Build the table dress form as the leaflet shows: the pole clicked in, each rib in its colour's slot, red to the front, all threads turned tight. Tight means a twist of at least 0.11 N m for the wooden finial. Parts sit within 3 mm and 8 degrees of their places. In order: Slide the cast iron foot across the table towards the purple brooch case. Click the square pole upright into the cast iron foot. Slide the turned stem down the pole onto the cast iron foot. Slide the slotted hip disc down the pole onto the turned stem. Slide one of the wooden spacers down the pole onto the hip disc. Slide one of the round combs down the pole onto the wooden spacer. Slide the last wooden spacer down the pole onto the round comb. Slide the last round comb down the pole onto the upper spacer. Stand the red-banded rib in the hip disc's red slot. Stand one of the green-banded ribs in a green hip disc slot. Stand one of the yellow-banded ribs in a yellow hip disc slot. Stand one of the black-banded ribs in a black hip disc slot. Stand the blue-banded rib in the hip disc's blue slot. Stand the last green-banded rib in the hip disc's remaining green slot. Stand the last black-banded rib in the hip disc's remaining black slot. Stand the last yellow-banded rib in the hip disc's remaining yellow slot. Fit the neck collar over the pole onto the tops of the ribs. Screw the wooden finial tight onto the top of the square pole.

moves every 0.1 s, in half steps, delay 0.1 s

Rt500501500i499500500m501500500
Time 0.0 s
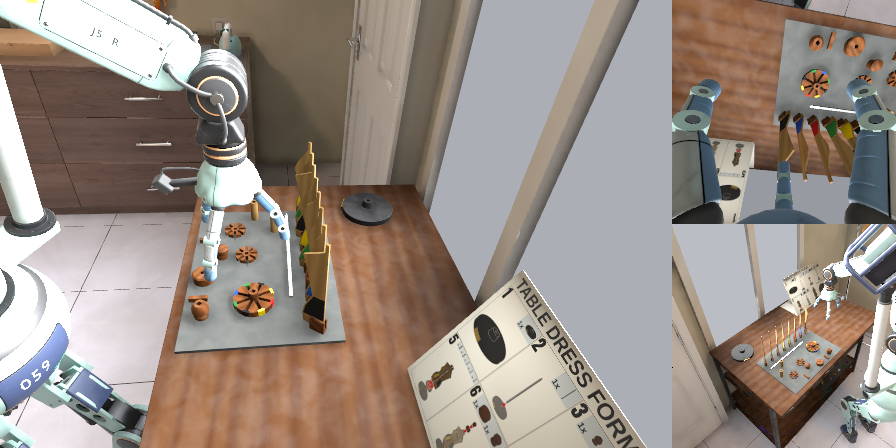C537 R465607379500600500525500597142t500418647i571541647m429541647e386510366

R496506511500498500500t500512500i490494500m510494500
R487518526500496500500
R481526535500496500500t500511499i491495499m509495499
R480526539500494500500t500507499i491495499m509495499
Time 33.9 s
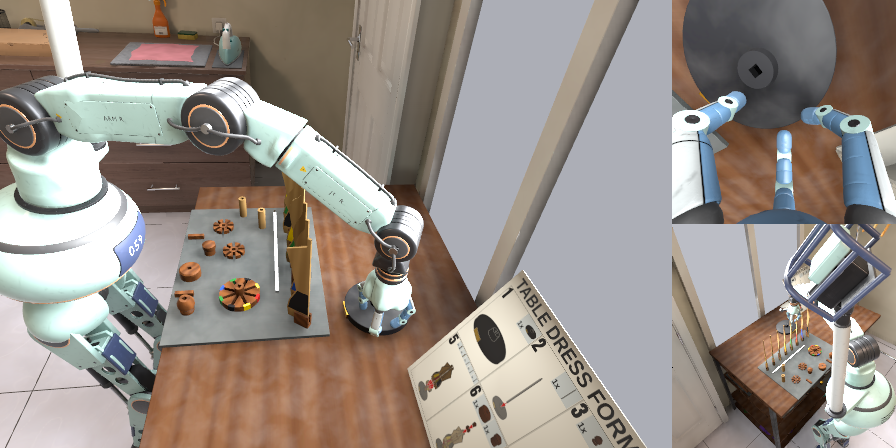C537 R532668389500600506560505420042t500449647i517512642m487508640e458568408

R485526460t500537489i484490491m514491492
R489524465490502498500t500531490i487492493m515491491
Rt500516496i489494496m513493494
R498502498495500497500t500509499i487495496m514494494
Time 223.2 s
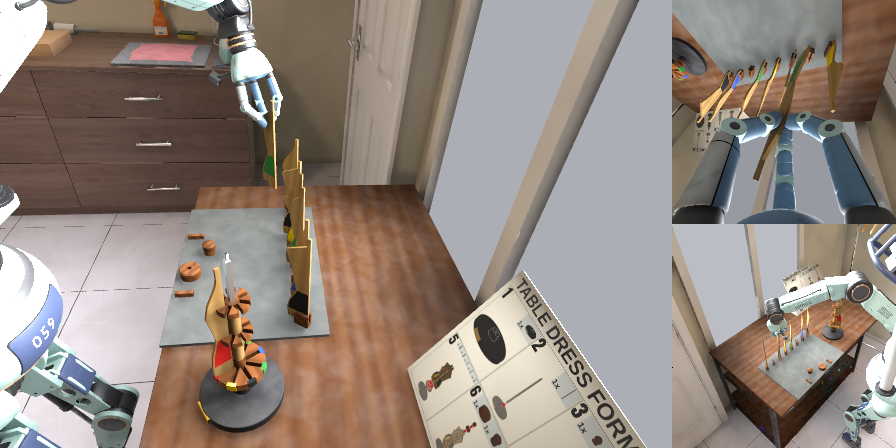C537 R466594467529592473571498571001t500489646i506505644m495505645e396514416

R505470393499528504500
R505468393500530502500i482488486m514484487
R507468393500530502500
R507468393498530502500
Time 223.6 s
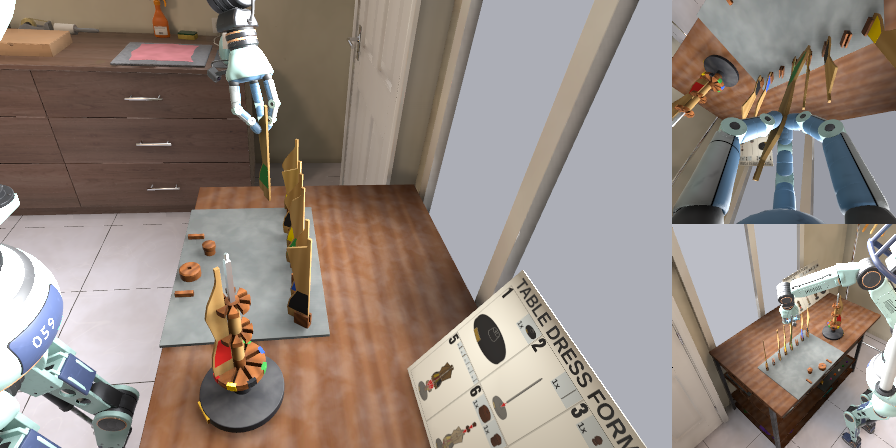C537 R467587444522592468584499554001t500489646i505505644m494504645e394506403

R505468393498528502500
R505468395498528502500
R505468395498528502500
R506468395496528501500
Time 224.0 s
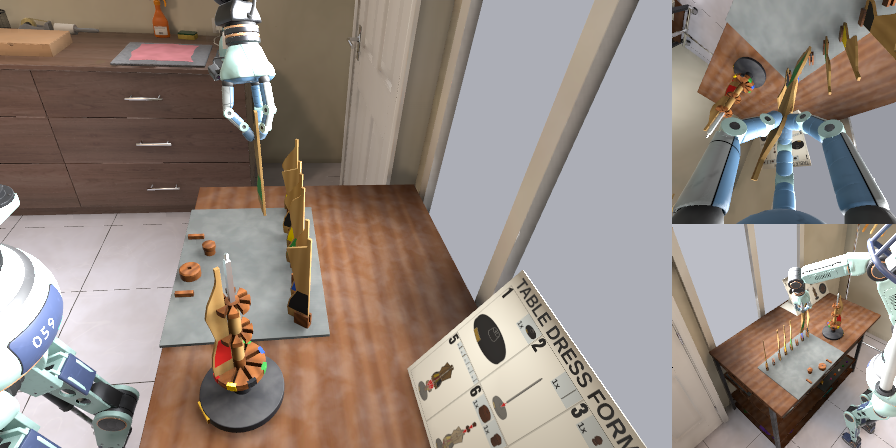C537 R468580420513592464594500535001t500489646i505505644m494504645e391501392

R505468395496528501500
R506468397496528499500t501520488m513484488
R505466393494530499500
R505468395492528498500
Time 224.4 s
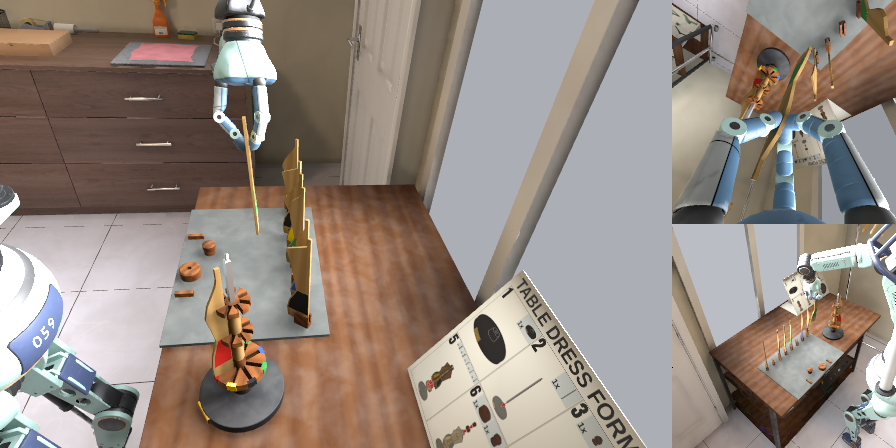C537 R469574400506592461599501517001t500489646i505505644m494504645e389499386

R506468395492528498500
R506470399494526501500
R505474405494524501500
R501490423496516499500
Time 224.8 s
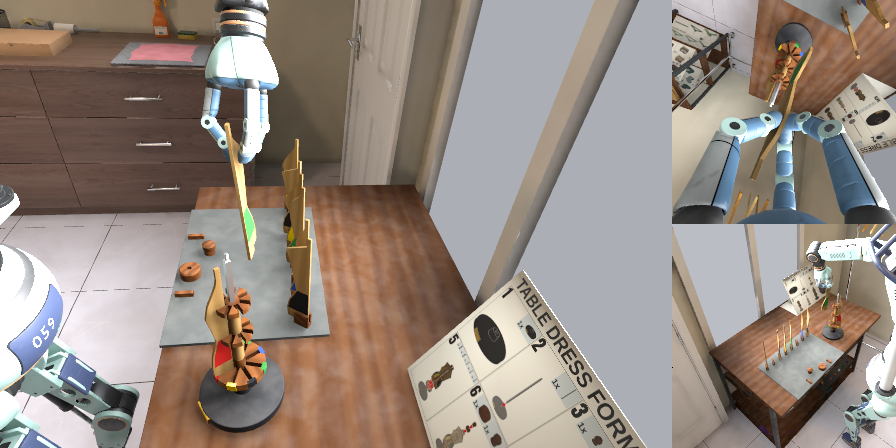C537 R470567376498590457600501496001t500489646i505505644m494504645e389498379

R499506445t501520487m512483488
R498508471498502500500t501520487
Rt501520488m512483489
R500500500498500500500t501521488
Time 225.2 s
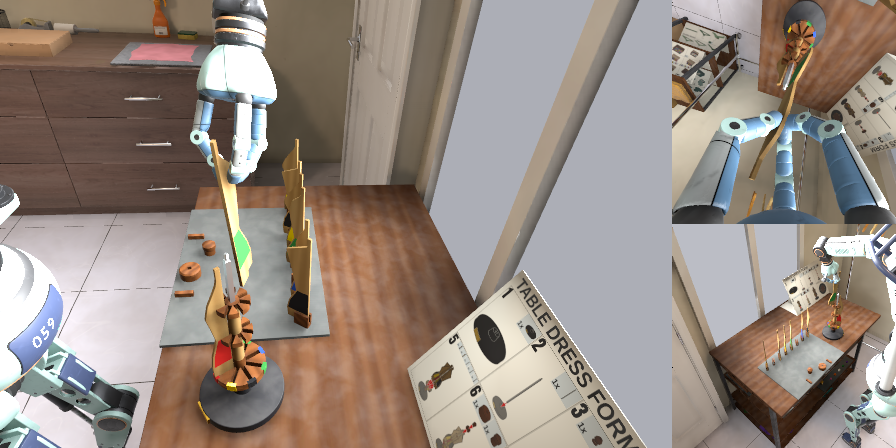C537 R470567363494590456599500488001t500489646i504505644m494504645e389498376

Rt501521488m513484489
Rt501521487i485487487
R500500500499496504500
R502502500499490506500
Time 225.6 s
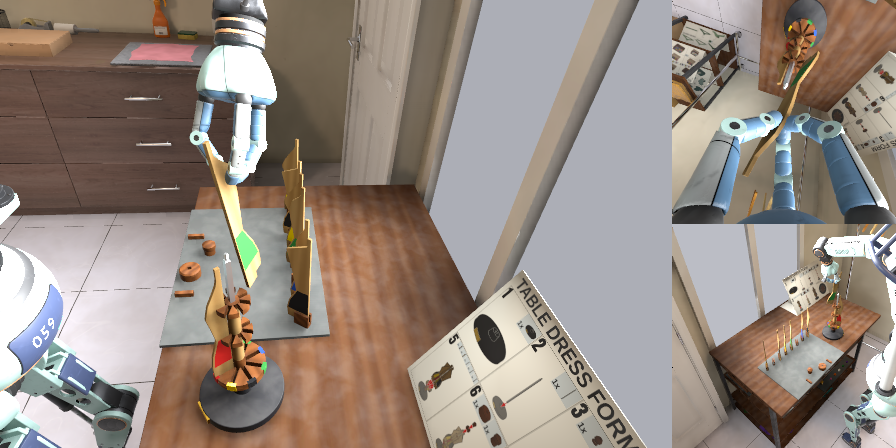C537 R470567363494589455599500488001t500489646i503505643m492503646e389498376

R502502500498490508500
R500502500498490508500t501521487i486486487m514486488
R500502500498490508500
R502502500498490508500
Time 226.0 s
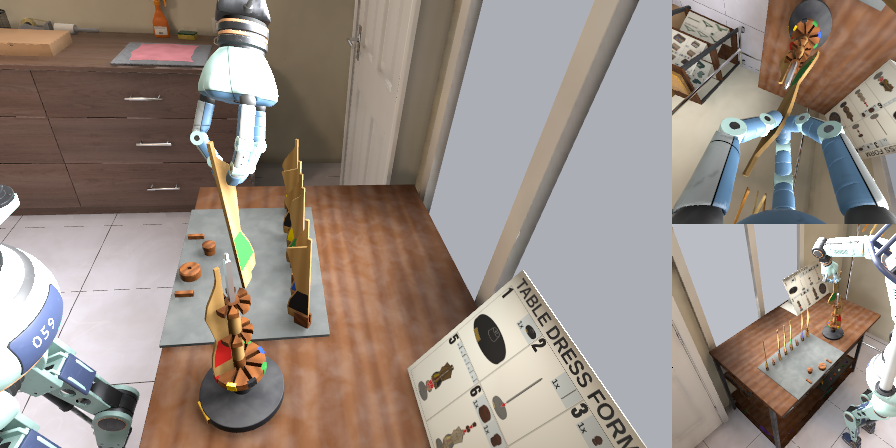C537 R470567363493588454600506496001t500489646i503505643m493503645e390498377

R502502500
Rt501521487i487485487m514486489
hold
hold
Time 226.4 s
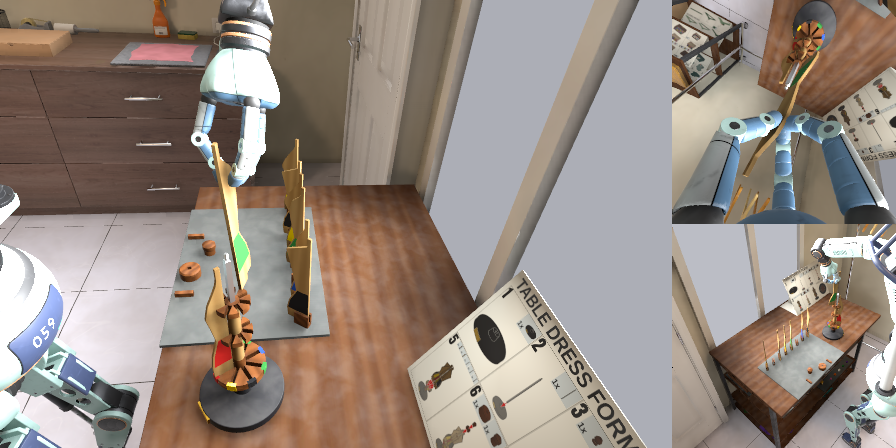C537 R470567363492588453600509499001t500489646i503505643m493503645e391499377

R500500502499496504500
R500500502501492506500t501521487i487484487m513487490
R499500504500490508500
R499498504498492508500
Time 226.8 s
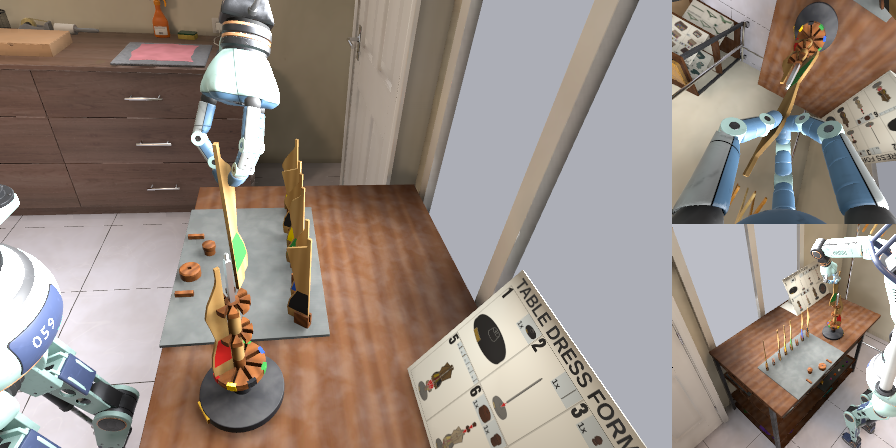C537 R470567364491588453599512503001t500489646i503505643m493503645e392499377

hold
R500500500500498502500
hold
Rt501521487i488483487m513488491
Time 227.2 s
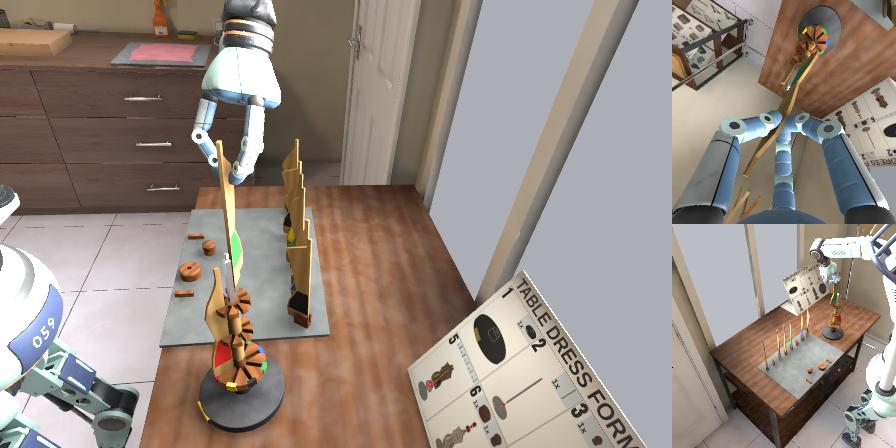C537 R470567364490587452599515506001t500489646i503505643m493503645e392499378

hold
R502504498
R505506497
R503506496
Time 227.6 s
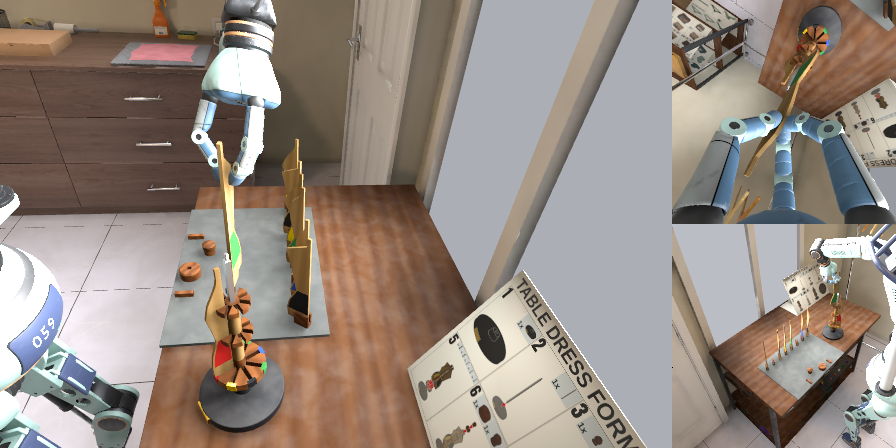C537 R470568364490587452599515506001t500489646i503505643m493503646e392499378

R500506498i488482487m512489491
R500512500
R500516500
R500512500
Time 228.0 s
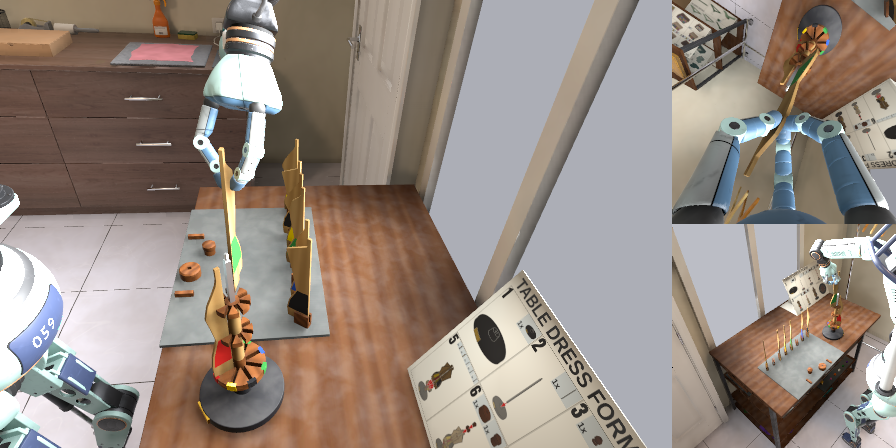C537 R470569363490587452599515506000t500489646i503505643m493503646e393499378

hold
R500510498500500500500t500522487i489481487
hold
R500508498
R500500498
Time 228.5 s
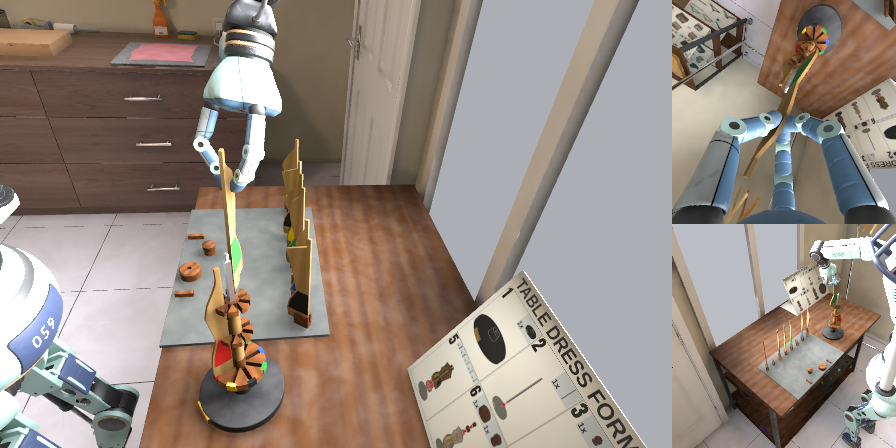C537 R470570364490587452599515506000t500489646i503505643m493503646e393500378

R500492498i489480487m512490492
hold
R500496500
hold
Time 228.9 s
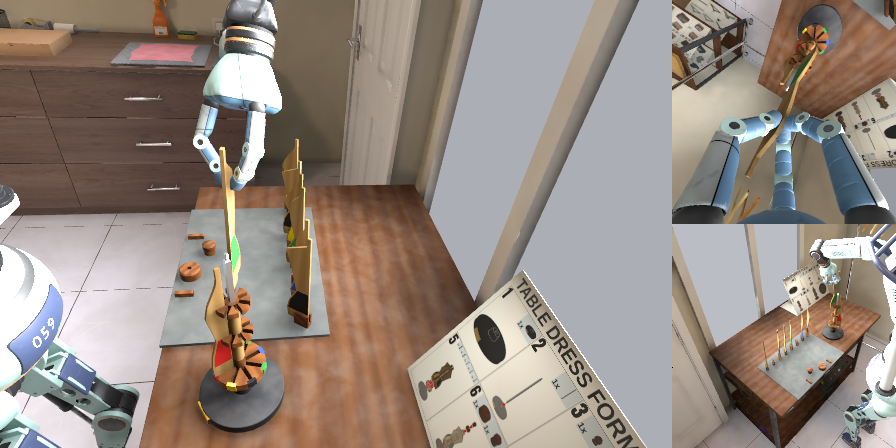C537 R470569364490587452599515506001t500489646i504504644m493503646e393499377

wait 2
R505498497
R509496494
R507500495
R502504498
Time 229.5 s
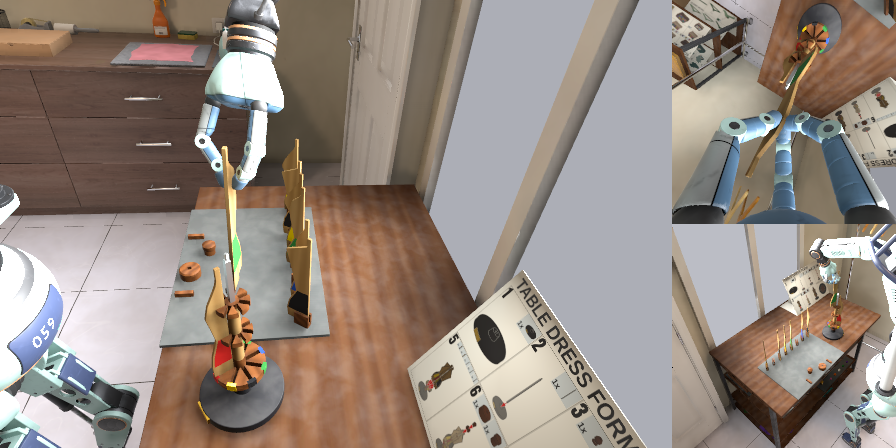C537 R471568363490587452599515506001t500489646i504504644m493503646e394500377

R500510500
R500516502
hold
R500504500
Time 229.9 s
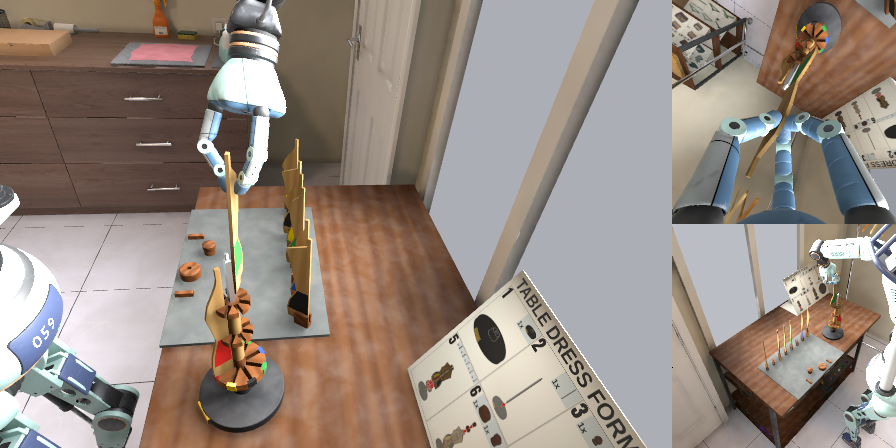C537 R472570363490587452599515506001t500489646i504504644m493503646e394500378

Rt500522486i489480486m511490492
hold
R500504500
R498526502498504498500
R495550503497508495500
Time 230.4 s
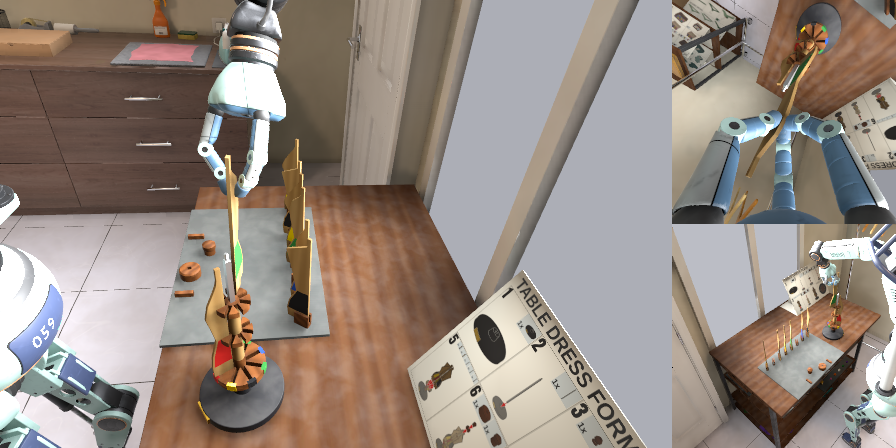C537 R472572363490587452599514506001t500489646i504504644m493503646e395500378

R493560505497508495500
R493556505499508496500
R495534503
R500512502
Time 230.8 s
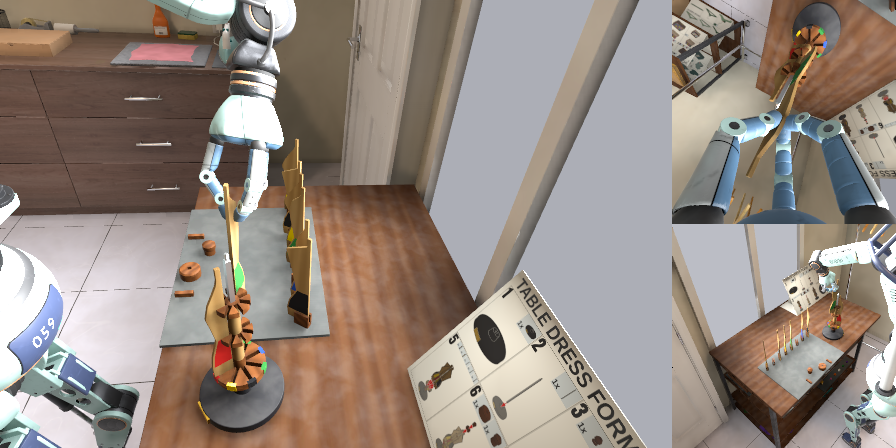C537 R470584364490586450599511499001t500489646i504504644m493503646e396501378

hold
hold
R500504498
R502508498
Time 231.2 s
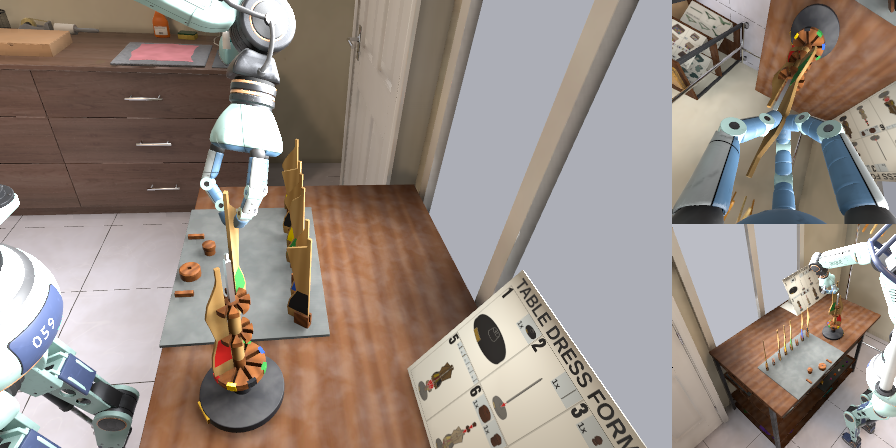C537 R470585364490586451599511499001t500489646i504504644m493503646e397501378

R502514500
R502518500
R500512500m510491493
hold
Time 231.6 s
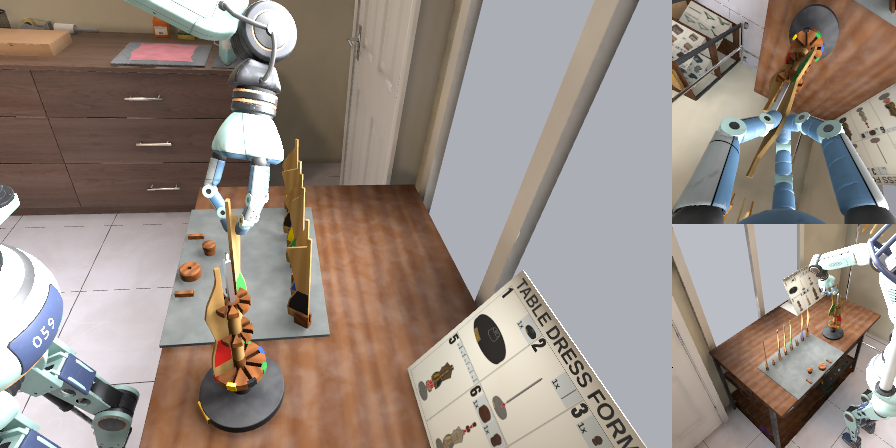C537 R471588364490586451599511499001t500489646i504504644m493503646e398502379

hold
R500528502
R498558502498500498500
R498570502
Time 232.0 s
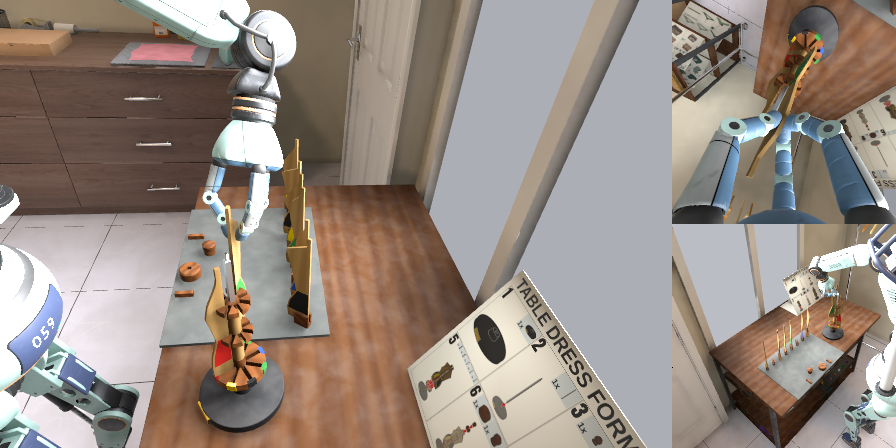C537 R470594364490586450599511499001t500489646i504504644m493503646e400503379

R498564502
R498554500
R498534498
R498518498
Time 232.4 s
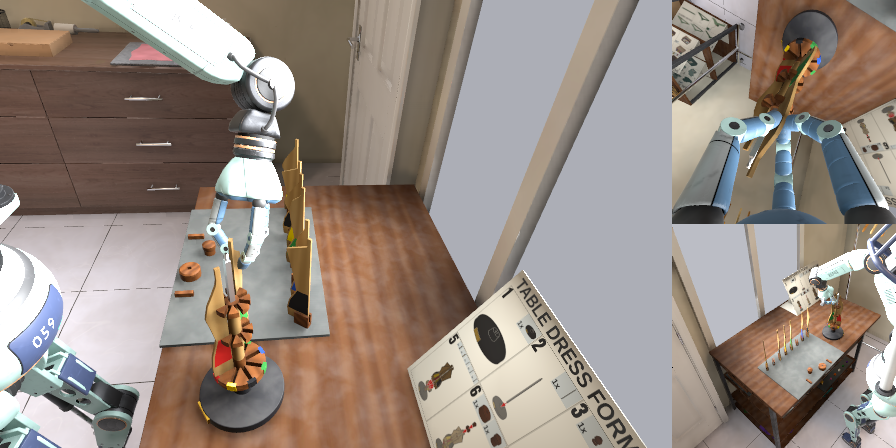C537 R470605364491586450599510499001t500489646i504504644m493503646e404506380

hold
R500500500
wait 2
R500502498500502498500
R499506496
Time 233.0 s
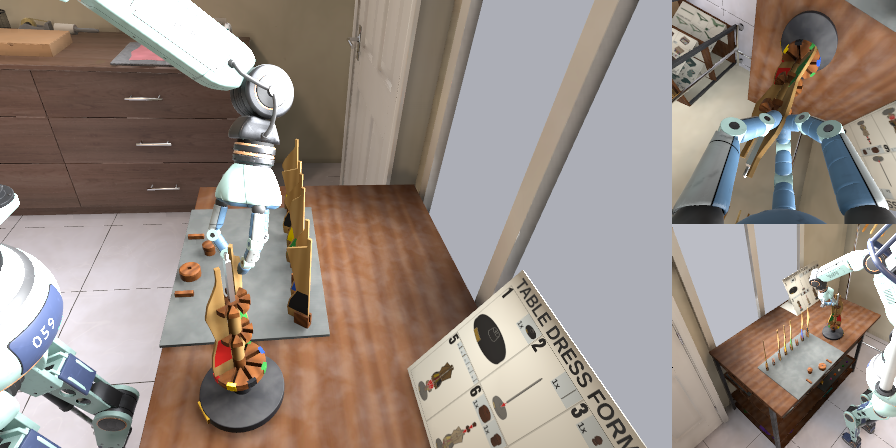C537 R470606364491586450599510499001t500489646i504504644m493503646e404506380

R498512498
R500516500
R500516500
R500516500
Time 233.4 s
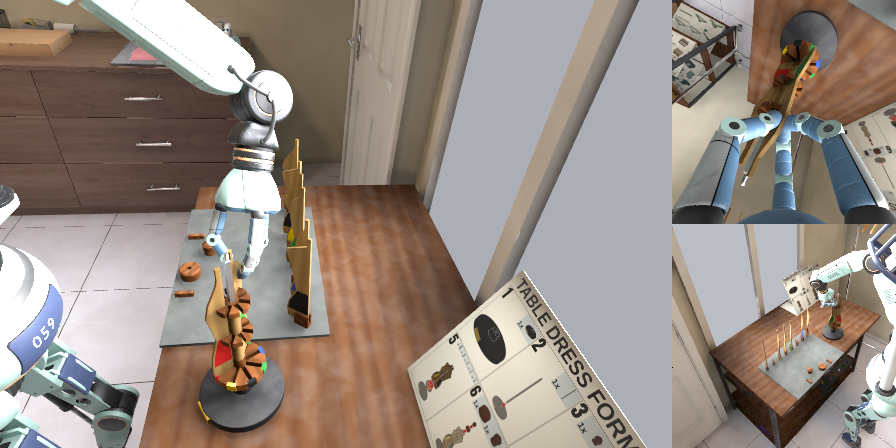C537 R470609363491586450600509498001t500489646i504504644m493503646e405507380

hold
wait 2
R500502500
R500504500
hold
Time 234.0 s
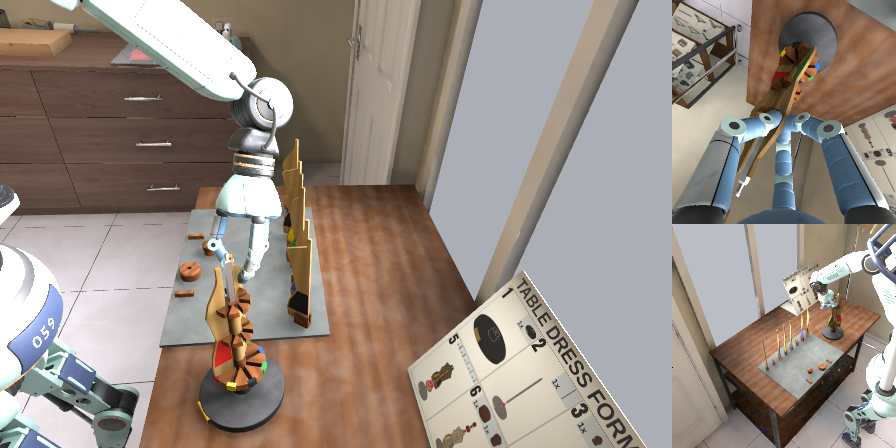C537 R470611363491586450600509498000t500489646i504504643m493503646e405507380

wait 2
Rt500512494i493492494m505495497
Rt500500501i499500500m501500500
Rt500498500i502501500m498501500
Rt500496500i504502500m497502500
R500502500498500500500t500494499i507502501m494504500
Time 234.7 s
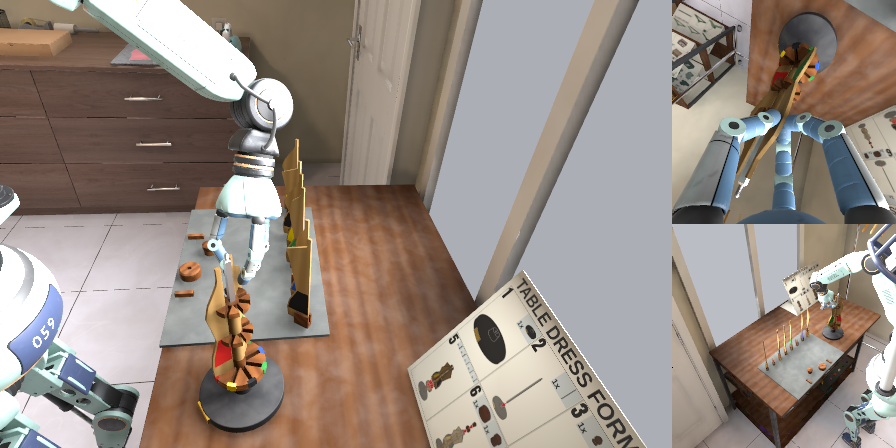C537 R470611363491586450600509498006t500486647i505506644m491504646e406507380

Rt500494499i508502502m494504500
Rt500497499i508502502
Rt500501500
Rt500501500i503501501m499501500
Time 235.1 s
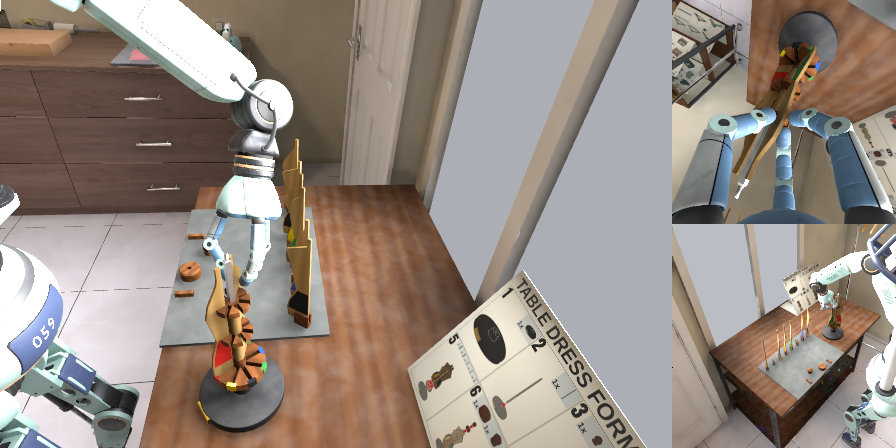C537 R470611363491586450600509498019t500482646i514508646m485508646e406508381

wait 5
Ri501500500
hold
hold
R500466500
R500432500
R500416500
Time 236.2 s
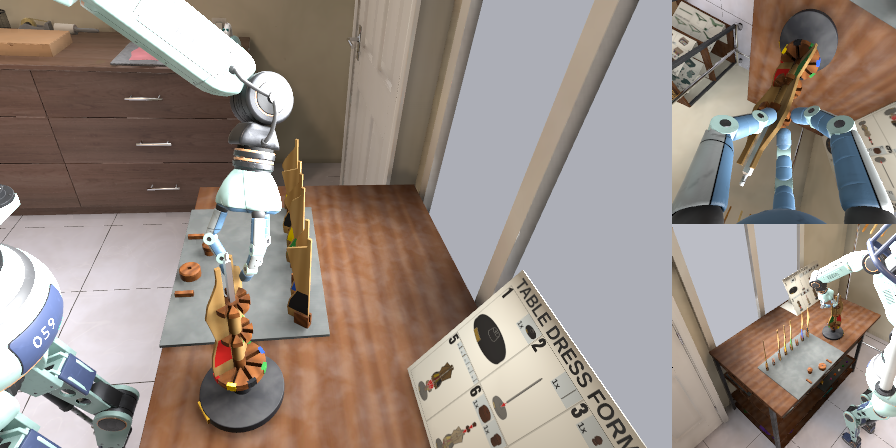C537 R470606363491586450600509498020t500482646i516509646m485509646e404507380

R500420502500498500500m499501500
R501440525504492501500
R502468551505484503500
R505494576507478504500
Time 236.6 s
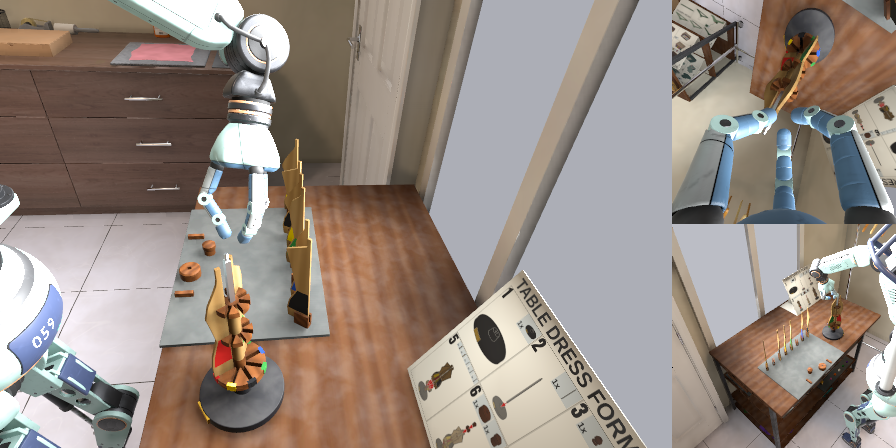C537 R470591369494587451599510505021t500482646i516509646m484509646e397502380

R506512595511472504500
R503520600513470505500
R503520598512470502500
R504518593512472502500
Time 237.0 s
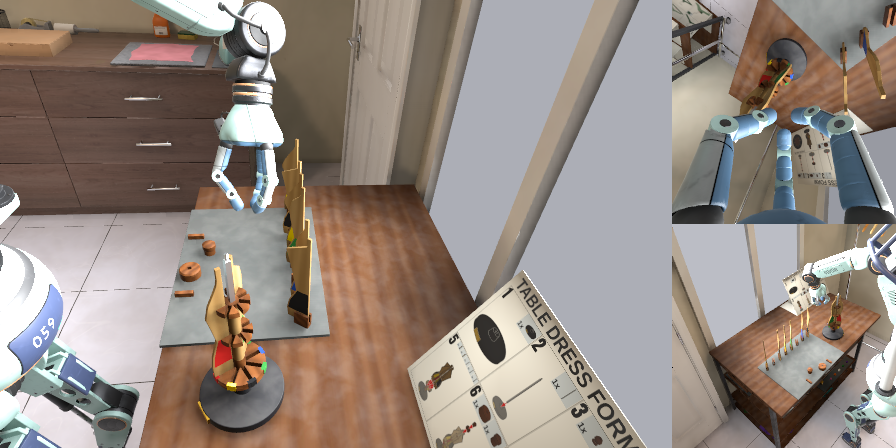C537 R471594390502591458595511528021t500482646i516509646m484509646e397503386

R504518584510474502500
R502516570508478502500
R502518562508480502500
R503528568508476500500
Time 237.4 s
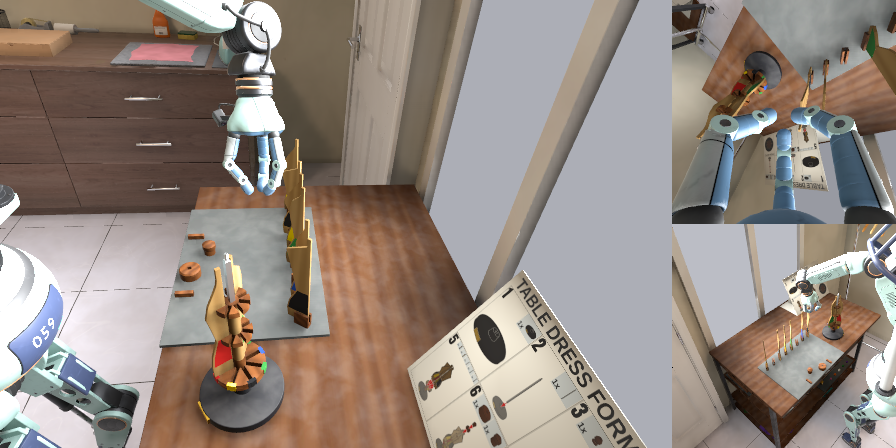C537 R472597405506593463590511543021t500482646i516509646m484509646e397504390

R503540580508470500500
R503552590508468500500
R503554588509468498500
R503556588507466497500
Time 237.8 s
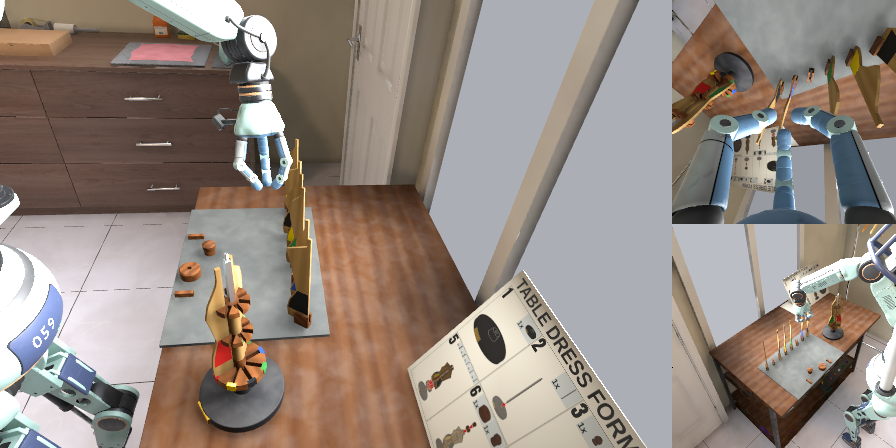C537 R473608426515595472576507565021t500482646i516509646m484509646e400509399

R503556586507466495500
R503558588507466495500
R503556586505468495500
R504552580505470495500
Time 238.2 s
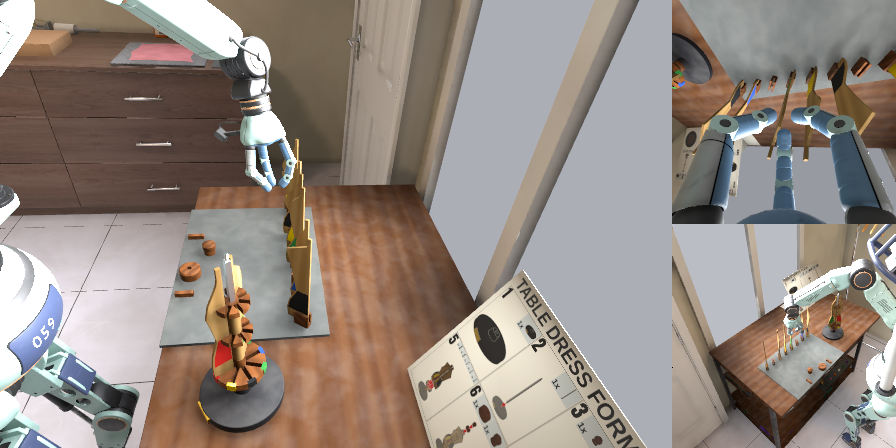C537 R474621445524595480558503582021t500482646i516509646m484509646e403515409

R502544570505472497500
R502526541504484499500
R500508512502494498500
hold
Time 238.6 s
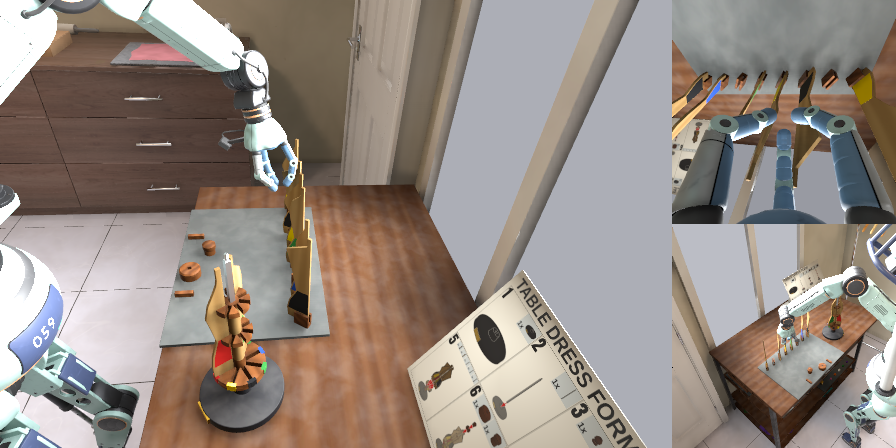C537 R474627455527595485546500589021t500482646i516509646m484509646e405520414

R500500498
hold
hold
R514510489500498500500
R529520477500496500500
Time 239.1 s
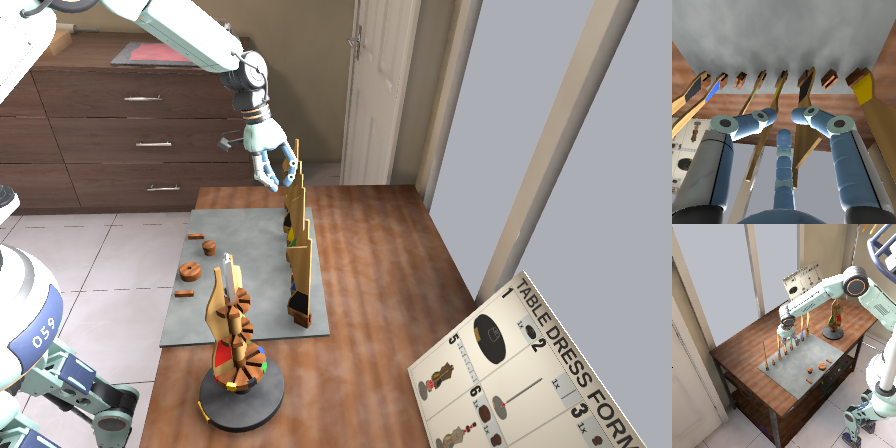C537 R474627455528595486546500589021t500482646i516509646m484509646e405520414

R535520476
R534514482
R520508490
hold
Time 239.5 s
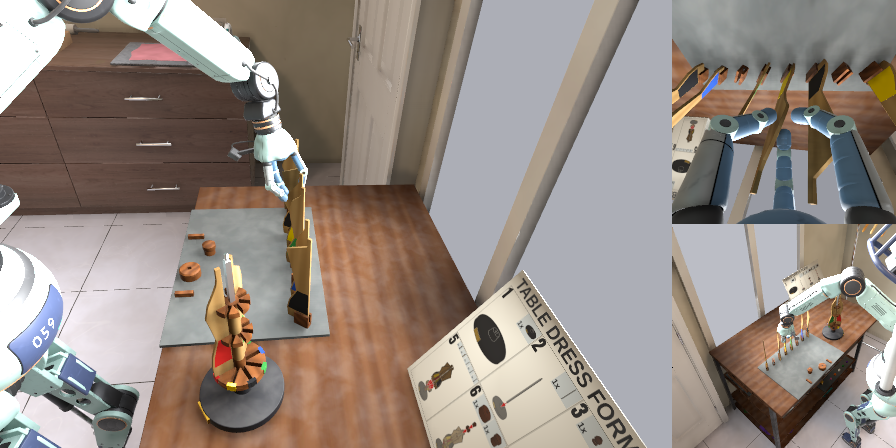C537 R482631450528595486545500589021t500482646i516509646m484509646e409523413

R500500500
Rt500504500i496498500m504498500
hold
Rt500504500m504498500
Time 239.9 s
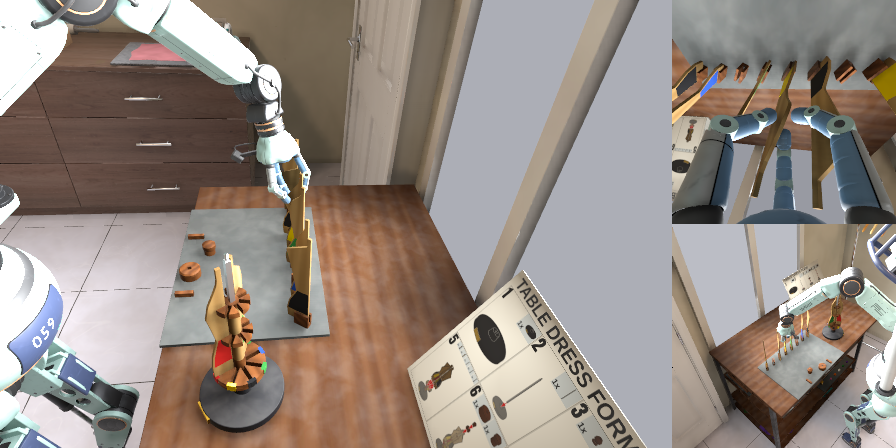C537 R482631450528595486545500589018t500484646i514508646m485509647e409523413

Rt500504500i496498500m504497500
Rt500504500i496498500m504497500
Rt500504500i496498500m504497500
Rt500499500i500499500m505497500
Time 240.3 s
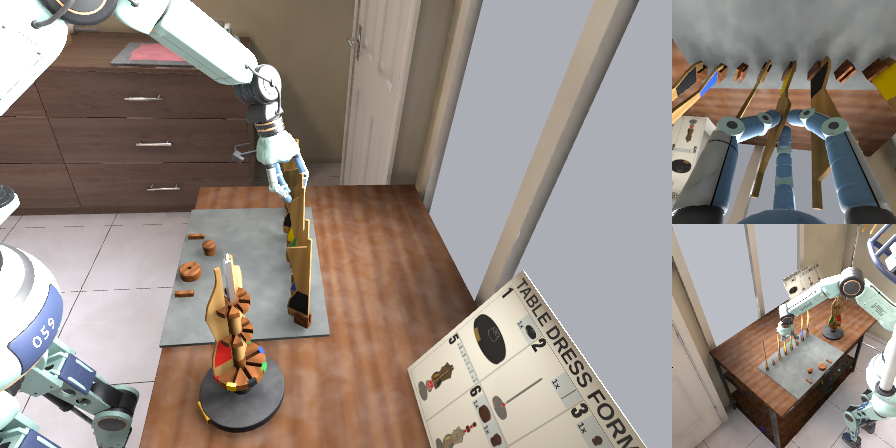C537 R482631450528595486545500589009t500488647i510506647m489506647e409523413

Ri501500500m505497500
hold
Rt500510496i490494495m508495494
Rt500517492i481489488m515490488
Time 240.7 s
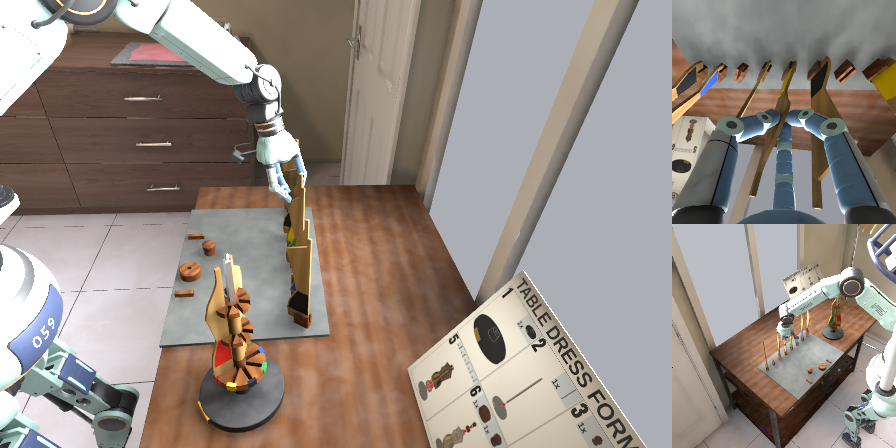C537 R482631450528595486545500589007t500486647i510506647m493505648e409523413

Rt500522488i477486483m520487483
Ri480487485m519486484
Rt500519489i480487484
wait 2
R500464500
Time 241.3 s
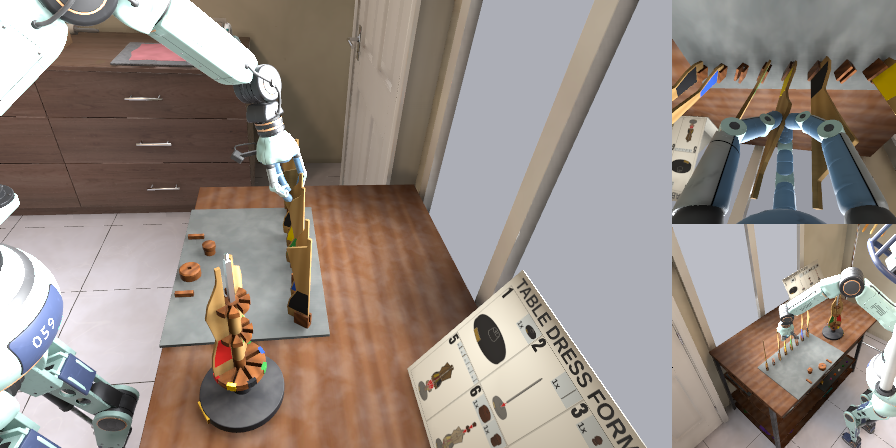C537 R482631450528595486545500589001t500490646i506505645m495505646e409523413

R500428500
R498412500
R491416504m518485484
R466424518500496500500
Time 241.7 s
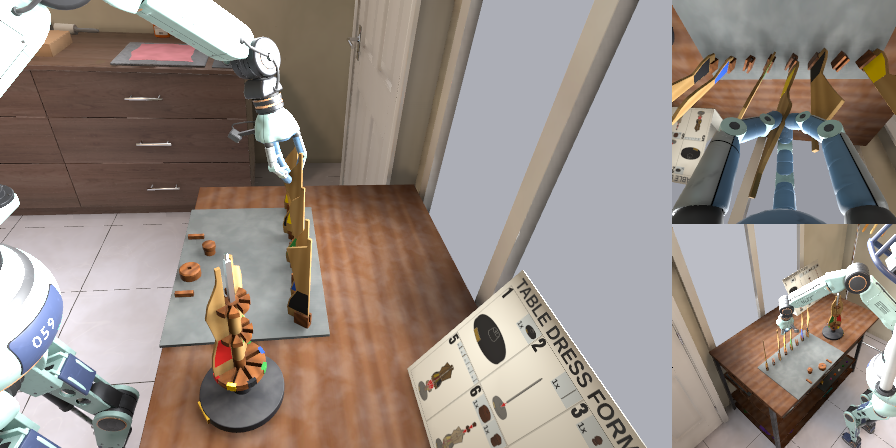C537 R481616450528595486545500589001t500489646i506505645m495505646e406518410

R436432524500492500500
R432440495500490500500
R444444454500490502500
R463450419500492502500
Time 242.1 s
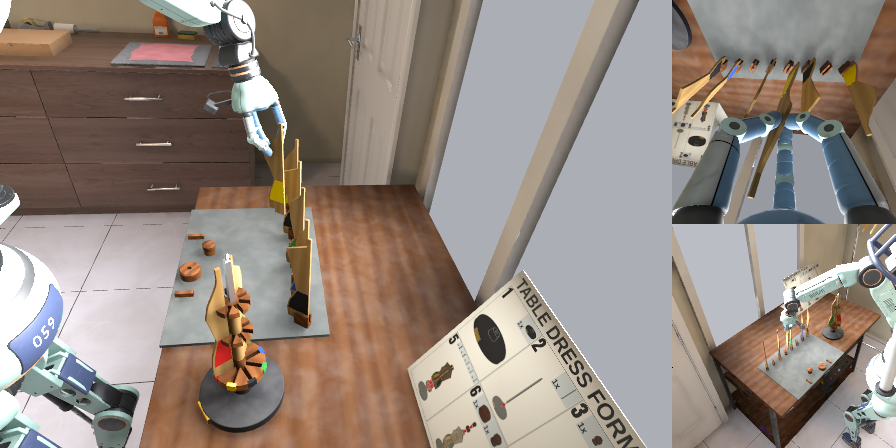C537 R469602451529595488539499592000t500489646i506505645m495504646e395508405

R477460402500492502500t501518489m517484485
R482464396500492502500
R484464397498492502500
R484464397498492502500
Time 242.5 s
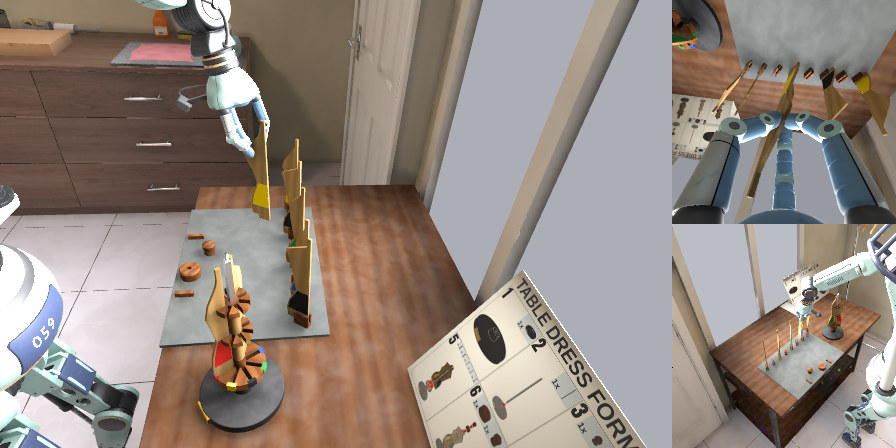C537 R463592427529595491532499595000t500489646i505505645m495504646e381496386

R484464397500492500500
R486464397500492500500
R484464397498492502500
R484464397498492502500
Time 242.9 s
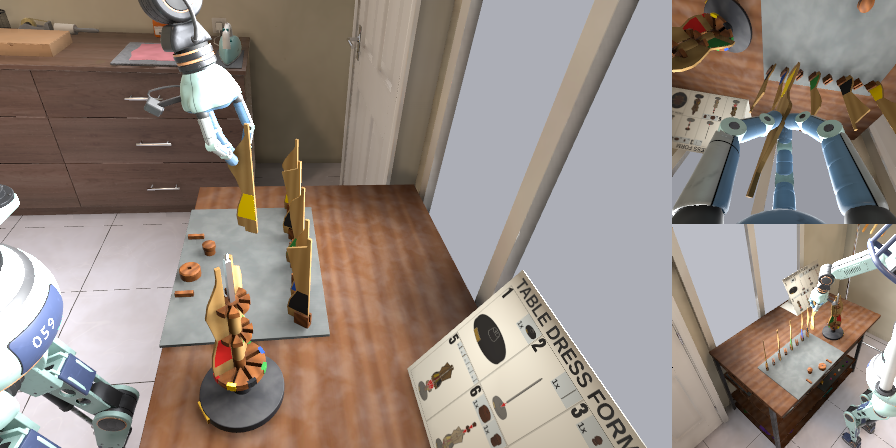C537 R460584405530595493526499597000t500489646i505505645m495504646e369491375

R484464397498492500500
R484464397498492500500
R482464396498492502500
R484464397498494502500
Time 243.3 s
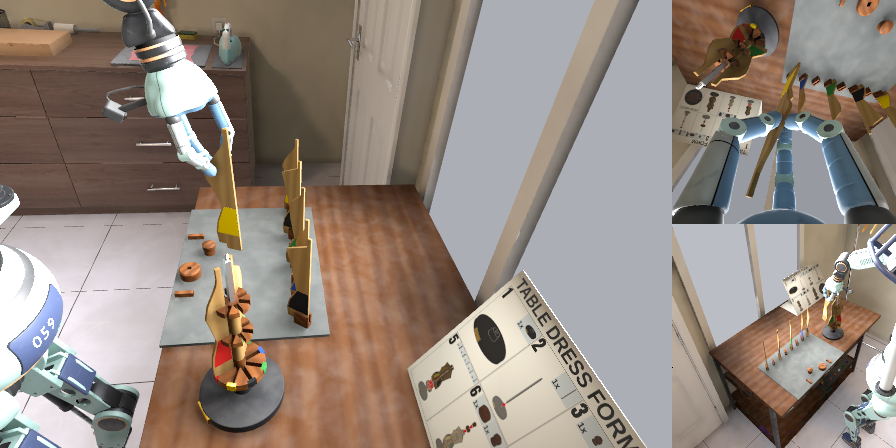C537 R457577385530595495520499598000t500489646i505505645m495504646e359490370

R484464397498494500500
R485464399498492500500t501519489m516484486
R488468404498492502500
R506486430
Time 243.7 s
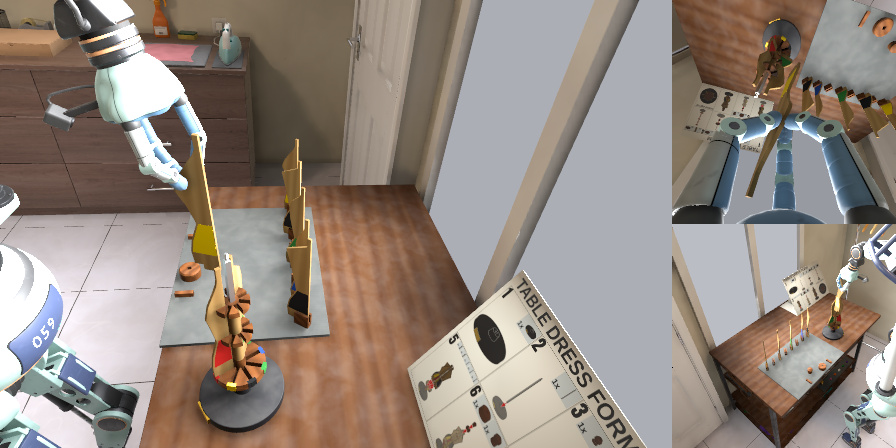C537 R453569363531595497514499599000t500489646i505505645m494504646e350489371

R525504458498498500500
R522508482
Rt501519489i481487485m516483486
R500500500498500500500t501519489
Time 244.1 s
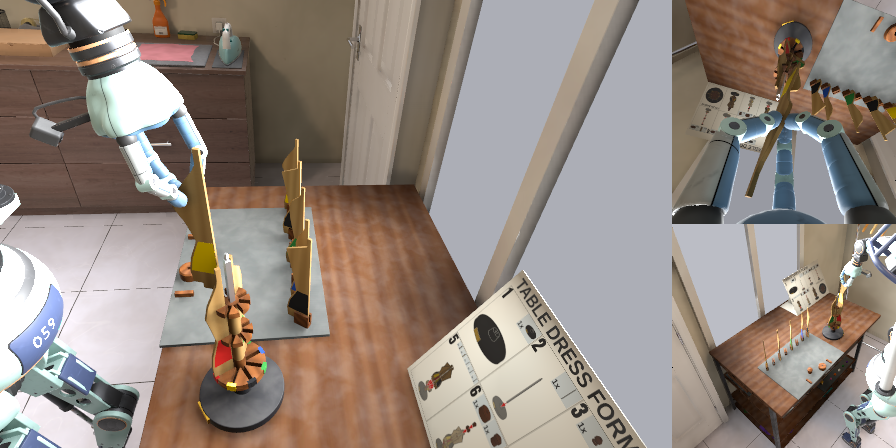C537 R456569355531595497512499599000t500489646i505505645m494504646e354489372

Rt501519489
Rt501519488m516483485
R498502498496496499500t501519488
R495504497495490497500t501519488
